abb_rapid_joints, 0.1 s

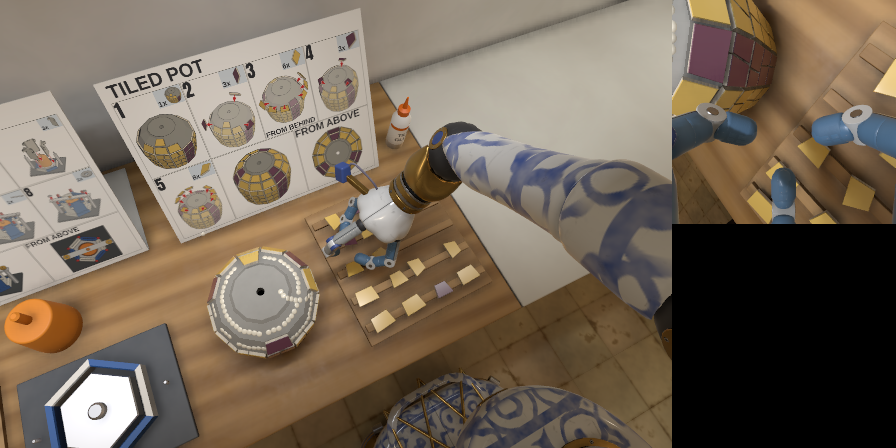R joints -18 36 -21 101 57 59 49, 541 162 91, 3 57 -82, 10 -82 -56, 41, tips 0 -28 133, 25 15 132, -25 14 133. Torso joints 483. Base. Camera 355 304 713, 34 -22 -91, -44 -90 5
MoveAbsJ [-18.0,35.9,-20.7,100.6,57.3,59.4,48.8], vmax, fine, tool0;
g_MoveTo 41.2;
Set_thumb [0.0,-28.5,132.6];
Set_index [24.9,14.7,132.5];
Set_middle [-24.7,14.0,132.8];
Set_torso [482.7];
Set_base [0.0,0.0,0.0];

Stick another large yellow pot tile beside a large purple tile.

MoveAbsJ [-19.3,36.6,-21.0,97.5,48.9,56.6,37.5], vmax, fine, tool0;
g_MoveTo 41.3;
Set_index [25.5,15.1,133.0];
Set_middle [-24.8,14.1,132.7];
Set_base [0.0,-0.1,0.0];
